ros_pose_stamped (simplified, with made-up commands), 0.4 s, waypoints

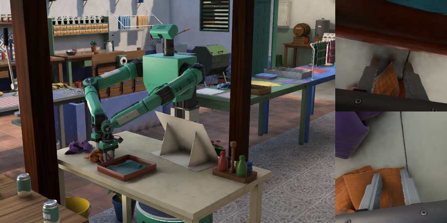R 626 -73 15, -1 0 -100, -100 3 1, 29. L 720 106 13, -1 1 -100, 100 -3 -1, 38. Base. Camera 2294 1908 887, -74 -63 -24, -65 76 -1
right_pose: {position: {x: 0.6263, y: -0.0734, z: 0.0145}, orientation: {x: 0.696, y: -0.718, z: -0.002, w: 0.005}}
right_gripper: {position: 0.0289}
left_pose: {position: {x: 0.7200, y: 0.1060, z: 0.0129}, orientation: {x: -0.719, y: -0.695, z: 0.000, w: 0.008}}
left_gripper: {position: 0.0381}
base: {forward: 0.0000, left: 0.0000, turn_left: 0.000}

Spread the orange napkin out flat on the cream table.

right_pose: {position: {x: 0.6256, y: -0.0734, z: 0.0103}, orientation: {x: 0.696, y: -0.718, z: -0.002, w: 0.005}}
left_pose: {position: {x: 0.7198, y: 0.1061, z: 0.0083}, orientation: {x: -0.719, y: -0.695, z: 0.000, w: 0.007}}
base: {forward: 0.0000, left: 0.0001, turn_left: 0.000}
